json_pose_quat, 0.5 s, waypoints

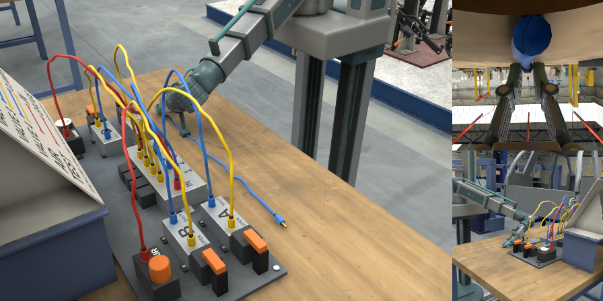R 608 38 19, -1 -85 -53, 100 -1 0, 13. Camera 1053 1131 633, -43 -71 -55, -85 53 -3
{"arm": {"position": [0.608, 0.038, 0.019], "rotation": [0.342, 0.622, 0.615, -0.343], "gripper": 0.013}}

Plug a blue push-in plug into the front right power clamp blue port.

{"arm": {"position": [0.631, 0.071, 0.111], "rotation": [0.162, 0.766, 0.586, -0.208], "gripper": 0.000}}
